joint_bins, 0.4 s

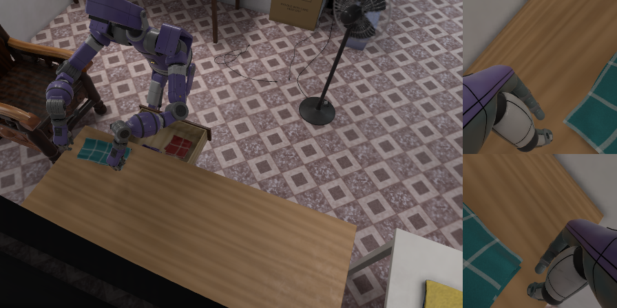R joints 87 29 -50 80 46 -76 16, 640 -143 862, -9 -9 -99, 94 33 -12, 7, tips 15 31 125, 16 62 125, 6 43 74, -10 40 66. L joints 80 24 -39 82 35 -83 16, 635 148 859, -10 9 -99, -96 24 12, 7, tips 15 -31 124, 15 -62 125, 6 -44 74, -10 -40 66. Torso joints 388. Base. Camera 1109 913 2184, -48 -19 -86, -39 92 1

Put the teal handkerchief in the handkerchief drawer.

118 149 132 167 147 136 95 18 128 128 128 128 128 128 128 128 128 128 128 128 128 142 126 144 152 143 91 19 128 128 128 128 128 128 128 128 128 128 128 128 127 128 128 128
